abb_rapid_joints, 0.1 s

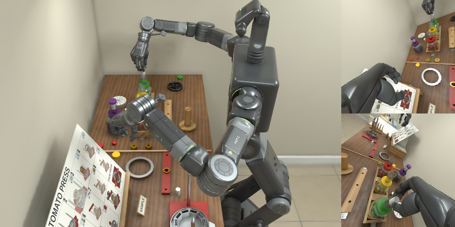R joints 76 52 -65 72 112 -82 -59, 515 -291 231, -3 4 -100, 22 98 3, 12, tips 15 31 125, 24 58 126, 6 59 125, -10 43 57, -22 41 52. L joints 89 79 -68 111 98 -72 -1, 418 330 333, 0 0 -100, -82 57 0, 26, tips 14 -26 124, 24 -67 125, 6 -67 125, -10 -40 66, -22 -39 60. Torso joints 387. Base. Camera 111 1220 1191, 13 -77 -63, -99 -17 0
T_ROB_R: MoveAbsJ [75.9,52.4,-65.2,72.2,112.0,-81.9,-59.2], vmax, fine, tool0;
T_ROB_R: g_MoveTo 12.2;
T_ROB_R: Set_thumb [15.2,31.0,124.6];
T_ROB_R: Set_index [24.0,57.8,125.8];
T_ROB_R: Set_middle [6.2,58.7,125.1];
T_ROB_R: Set_ring [-10.0,42.8,57.1];
T_ROB_R: Set_little [-21.6,41.5,51.6];
T_ROB_L: MoveAbsJ [88.8,79.0,-67.8,111.0,98.5,-72.5,-1.2], vmax, fine, tool0;
T_ROB_L: g_MoveTo 25.7;
T_ROB_L: Set_thumb [14.4,-26.4,124.2];
T_ROB_L: Set_index [23.7,-66.9,125.4];
T_ROB_L: Set_middle [6.2,-67.2,125.2];
T_ROB_L: Set_ring [-10.2,-39.9,65.9];
T_ROB_L: Set_little [-21.6,-38.7,59.5];
Set_torso [387.4];
Set_base [0.0,0.0,0.0];

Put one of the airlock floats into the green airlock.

T_ROB_R: MoveAbsJ [74.7,52.3,-65.2,72.1,111.7,-81.1,-59.9], vmax, fine, tool0;
T_ROB_R: g_MoveTo 0.0;
T_ROB_R: Set_thumb [16.2,37.0,123.6];
T_ROB_R: Set_index [23.0,52.8,124.8];
T_ROB_R: Set_middle [6.2,57.7,125.1];
T_ROB_R: Set_ring [-10.0,41.8,59.1];
T_ROB_R: Set_little [-21.0,40.5,52.7];
T_ROB_L: g_MoveTo 26.2;
T_ROB_L: Set_thumb [14.6,-26.2,124.2];
T_ROB_L: Set_index [23.7,-67.0,125.4];
T_ROB_L: Set_middle [6.2,-67.1,125.3];
T_ROB_L: Set_ring [-10.2,-39.8,65.9];
T_ROB_L: Set_little [-21.3,-38.7,59.5];
Set_base [0.2,0.0,0.0];
